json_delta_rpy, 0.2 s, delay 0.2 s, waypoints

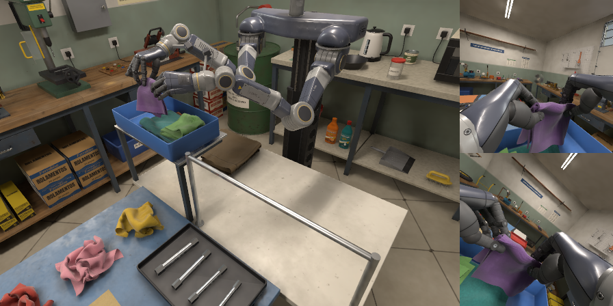R 701 -180 494, 52 4 -85, 85 5 52, 6, tips 16 29 125, 26 48 125, 3 51 126, -13 49 122, -28 88 110. L 697 -97 494, 33 -82 -47, -85 -4 -52, 6, tips 15 -33 125, 16 -54 126, 4 -53 127, -13 -49 123, -28 -49 109. Base. Camera 1131 719 845, -55 -60 -58, -71 70 -5

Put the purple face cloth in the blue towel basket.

{"right": {"position": {"x": 1.2, "y": -0.7, "z": -0.7}, "rotation": {"roll": -0.2, "pitch": -0.2, "yaw": 0.0}, "grip": 0.00, "thumb": {"thumb_x": 1.8, "thumb_y": 30.7, "thumb_z": -11.6}, "index": {"index_x": -6.2, "index_y": -11.7, "index_z": -5.3}, "middle": {"middle_x": 1.6, "middle_y": -7.9, "middle_z": -4.2}, "ring": {"ring_x": 0.5, "ring_y": -1.1, "ring_z": -0.9}, "little": {"little_x": 0.2, "little_y": 0.9, "little_z": 0.0}}, "left": {"position": {"x": 1.8, "y": 0.0, "z": -1.5}, "rotation": {"roll": -0.3, "pitch": -0.1, "yaw": 0.2}, "grip": 0.00, "thumb": {"thumb_x": 3.5, "thumb_y": -29.7, "thumb_z": -12.0}, "index": {"index_x": 3.6, "index_y": 19.3, "index_z": -7.4}, "middle": {"middle_x": 1.4, "middle_y": 11.7, "middle_z": -6.3}, "ring": {"ring_x": 0.5, "ring_y": 2.2, "ring_z": -1.0}}, "base": {"forward": -0.1, "left": 0.7, "turn_left": 0.0}}
